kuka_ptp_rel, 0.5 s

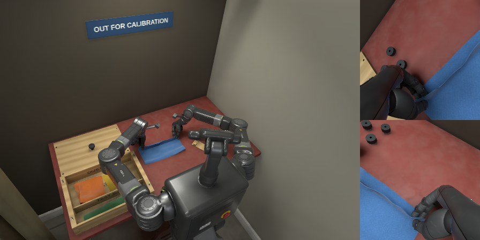R joints 71 41 -78 75 83 -66 33, 539 -200 877, -42 25 -87, 91 12 -41, 0, tips 15 39 124, 24 53 126, 6 56 124, -10 42 59, -21 40 54. L joints 81 12 -92 64 73 -73 41, 550 36 877, -39 12 -91, -89 19 41, 1, tips 15 -37 124, 24 -53 126, 7 -55 125, -10 -41 60, -22 -41 53. Torso joints 321. Base. Camera -318 369 2026, 59 -41 -69, -49 -87 9

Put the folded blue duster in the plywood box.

R: PTP_REL {A1 -0.96, A2 2.89, A3 -0.17, A4 4.80, A5 -4.91, A6 8.43, A7 1.90}
R: GRIP(23.6)
R: SET_thumb({thumb_x -0.3, thumb_y -4.1, thumb_z 0.1})
R: SET_index({index_x 0.0, index_y 6.2, index_z 0.3})
R: SET_middle({middle_x 0.0, middle_y 3.2, middle_z 0.0})
R: SET_ring({ring_x 0.1, ring_y -0.2, ring_z 3.0})
R: SET_little({little_x 0.0, little_y -0.1, little_z 1.6})
L: PTP_REL {A1 0.87, A2 3.26, A3 -2.11, A4 6.69, A5 -6.67, A6 6.34, A7 6.57}
L: GRIP(23.1)
L: SET_thumb({thumb_x -0.1, thumb_y 4.5, thumb_z 0.1})
L: SET_index({index_x -0.4, index_y -7.4, index_z 0.3})
L: SET_middle({middle_x -0.1, middle_y -4.4, middle_z -0.1})
L: SET_ring({ring_x 0.1, ring_y 0.3, ring_z 2.7})
L: SET_little({little_x -0.3, little_y 0.5, little_z 3.1})
